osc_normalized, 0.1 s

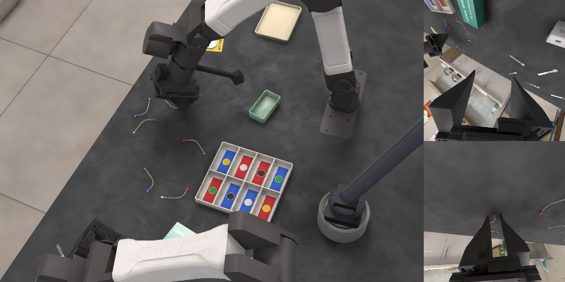R 404 -185 14, 33 20 -92, -53 85 -1, 21. L 368 260 112, 40 -61 -69, 39 79 -48, 75. Camera -13 708 1282, 21 -53 -82, -95 -31 -4

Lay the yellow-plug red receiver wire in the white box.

[-0.007, 0.013, -0.001, 0.018, 0.009, 0.004, 0.83, 0.000, 0.000, 0.000, 0.000, 0.000, 0.000, -1.00]
